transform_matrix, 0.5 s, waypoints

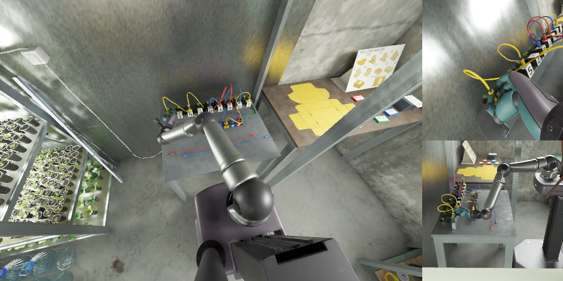R 753 286 101, 88 36 -32, 42 -89 16, 0, tips 23 39 104, 19 60 108, 6 45 63, -10 43 56, -22 42 51. Base. Head -12 58. Camera 7 138 857, 52 -11 -85, -21 -98 0
matrix: 0.227 0.418 0.880 0.753 0.270 -0.895 0.356 0.286 0.936 0.157 -0.316 0.101; gripper: 0.000; thumb: 0.023 0.039 0.104; index: 0.019 0.060 0.108; middle: 0.006 0.045 0.063; ring: -0.010 0.043 0.056; little: -0.022 0.042 0.051
base: 0.000 0.000 0.000
head: -0.217 1.013

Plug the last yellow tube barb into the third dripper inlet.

matrix: 0.241 0.425 0.873 0.750 0.269 -0.893 0.360 0.286 0.933 0.147 -0.330 0.092; thumb: 0.022 0.052 0.097; index: 0.021 0.044 0.099; ring: -0.010 0.043 0.055; little: -0.022 0.042 0.050
